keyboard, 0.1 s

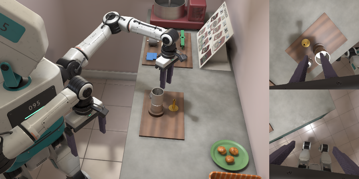R -166 856 685, 0 100 0, -65 0 -76, 128. L 152 924 1094, 0 100 0, -65 0 -76, 40. Base. Camera 1122, 0 66 75, 100 0 0

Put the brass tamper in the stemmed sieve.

L> d13 f16 w3
